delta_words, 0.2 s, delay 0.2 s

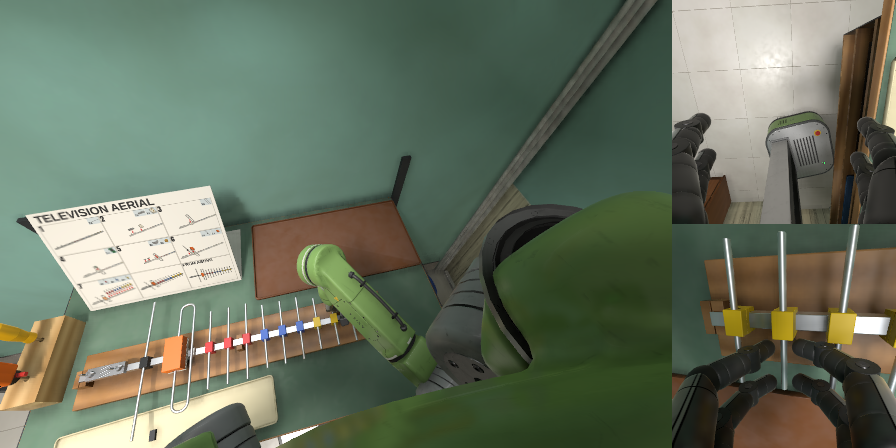R 29 700 239, 22 97 7, -95 23 -23, 14, tips 18 -15 146, 18 15 146, -18 15 146, -18 -15 146. L -484 625 -310, 0 100 0, -15 0 99, 126, tips 18 74 147, 18 -74 147, -18 -74 147, -18 74 147. Base. Head -25 55. Camera 760, 0 82 57, 100 0 0

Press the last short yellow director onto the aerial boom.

R right 1 up 13 open 1t500500500i500501500m500501500r500500500 L right 0 B500500500
